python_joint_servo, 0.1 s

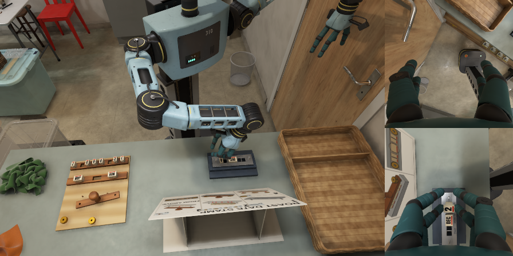R joints 89 23 -101 88 -88 104 95, 438 -141 126, -23 -37 -90, -86 51 1, 15, tips 19 -15 131, 19 15 131, -19 17 132, -19 -17 132. L joints -4 116 18 101 118 -97 108, 403 413 347, 0 0 -100, 0 -100 0, 112, tips 19 66 131, 19 -66 131, -19 -66 131, -19 66 131. Torso joints 726. Base. Camera 775 -439 863, -53 30 -80, 55 84 -5
right.servo_j([1.556, 0.404, -1.760, 1.533, -1.529, 1.823, 1.665])
right.gripper.move(0.015)
right.move_thumb(0.019, -0.015, 0.131)
right.move_index(0.019, 0.015, 0.131)
right.move_middle(-0.019, 0.017, 0.132)
right.move_ring(-0.019, -0.017, 0.132)
left.servo_j([-0.074, 2.018, 0.318, 1.764, 2.056, -1.695, 1.885])
left.gripper.move(0.112)
left.move_thumb(0.019, 0.066, 0.131)
left.move_index(0.019, -0.066, 0.131)
left.move_middle(-0.019, -0.066, 0.131)
left.move_ring(-0.019, 0.066, 0.131)
torso.move(0.726)
base.move(0.000, 0.000, 0.000)

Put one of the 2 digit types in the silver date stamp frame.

right.servo_j([1.507, 0.328, -1.779, 1.435, -1.568, 1.771, 1.651])
right.gripper.move(0.014)
right.move_thumb(0.019, -0.016, 0.131)
right.move_index(0.019, 0.015, 0.132)
right.move_middle(-0.019, 0.005, 0.128)
right.move_ring(-0.019, -0.005, 0.128)
left.servo_j([-0.073, 2.019, 0.319, 1.766, 2.058, -1.695, 1.886])
